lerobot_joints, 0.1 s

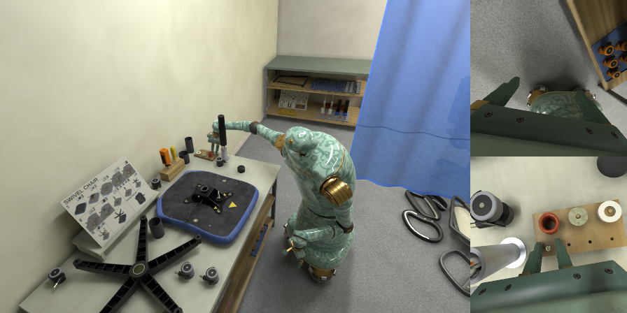R joints 80 84 -50 52 142 -99 -50, 537 -673 671, 31 29 -90, 69 -72 1, 26. L joints 3 -2 -2 129 53 -129 44, 365 195 428, -1 -15 -99, -8 -98 15, 110. Torso joints 20. Base. Camera 940 914 1745, -28 -78 -57, -93 37 -5
{"right_j1.pos": 79.5, "right_j2.pos": 84.2, "right_j3.pos": -49.8, "right_j4.pos": 51.7, "right_j5.pos": 142.2, "right_j6.pos": -99.1, "right_j7.pos": -49.6, "right_grip.pos": 23, "left_j1.pos": 2.5, "left_j2.pos": -1.8, "left_j3.pos": -2.1, "left_j4.pos": 129.4, "left_j5.pos": 52.6, "left_j6.pos": -128.7, "left_j7.pos": 43.9, "left_grip.pos": 100, "t1.pos": 20.5, "forward.pos": 0.0, "left.pos": 0.0, "turn_left.pos": 0.0}

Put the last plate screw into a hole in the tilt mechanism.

{"right_j1.pos": 79.6, "right_j2.pos": 84.1, "right_j3.pos": -49.7, "right_j4.pos": 51.7, "right_j5.pos": 142.1, "right_j6.pos": -99.2, "right_j7.pos": -49.5, "right_grip.pos": 22, "left_j1.pos": 2.5, "left_j2.pos": -1.8, "left_j3.pos": -2.1, "left_j4.pos": 129.4, "left_j5.pos": 52.7, "left_j6.pos": -128.7, "left_j7.pos": 43.9, "left_grip.pos": 100, "t1.pos": 20.5, "forward.pos": 0.0, "left.pos": -0.1, "turn_left.pos": 0.0}
